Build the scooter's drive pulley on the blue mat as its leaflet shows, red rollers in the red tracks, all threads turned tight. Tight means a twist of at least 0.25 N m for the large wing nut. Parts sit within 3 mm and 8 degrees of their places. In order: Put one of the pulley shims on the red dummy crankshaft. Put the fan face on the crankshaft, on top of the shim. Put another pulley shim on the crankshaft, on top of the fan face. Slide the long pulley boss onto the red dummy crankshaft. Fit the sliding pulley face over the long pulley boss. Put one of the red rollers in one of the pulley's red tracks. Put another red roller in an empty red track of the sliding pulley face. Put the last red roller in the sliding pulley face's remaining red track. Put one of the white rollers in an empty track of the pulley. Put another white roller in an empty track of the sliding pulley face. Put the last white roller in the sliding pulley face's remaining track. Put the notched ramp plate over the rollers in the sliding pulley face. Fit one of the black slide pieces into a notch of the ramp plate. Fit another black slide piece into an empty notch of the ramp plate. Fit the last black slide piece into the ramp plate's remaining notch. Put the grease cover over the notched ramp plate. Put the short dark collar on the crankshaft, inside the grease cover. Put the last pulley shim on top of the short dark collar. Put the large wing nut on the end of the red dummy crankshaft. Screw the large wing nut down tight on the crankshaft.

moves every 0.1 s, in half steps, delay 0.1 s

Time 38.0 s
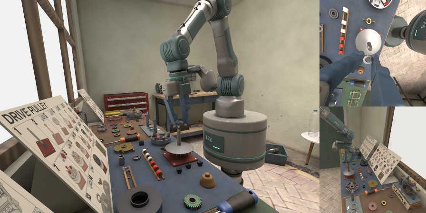C509 R519534388511599504593489536024e566415441

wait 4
R494500519
R489506537
R489512537
R493516523500502500500
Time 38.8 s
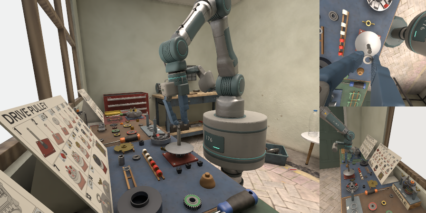C509 R518535391511599504593488536024e566414442

R499518508
R501520503
R502520501
R501518503
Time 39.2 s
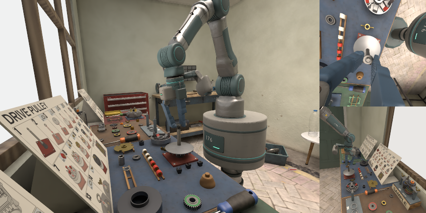C509 R517539394511599504593488535024e563415441

R501518503
R501518503
R501522503
R501532503499500502500
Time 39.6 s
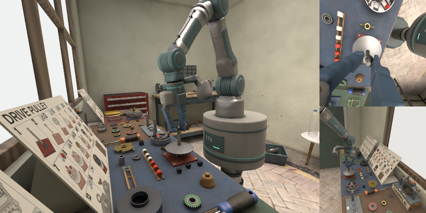C509 R517543393511599504593488535024e562416440

R501544503498500504500
R501550503498500504500
R501542503
R501530503
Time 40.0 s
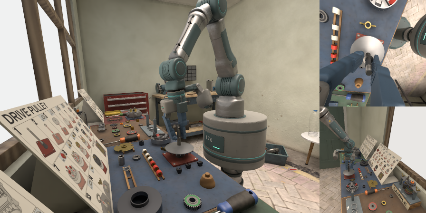C509 R517551393510599503593490535024e559419437

R500514504
hold
hold
R501498503500500500510
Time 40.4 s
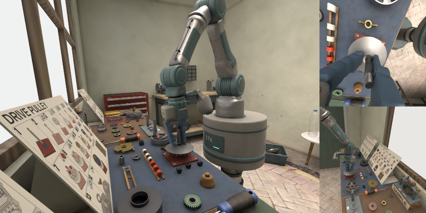C509 R517556393509600503593490535024e557421435

R501498503500500500507
hold
hold
R501494503
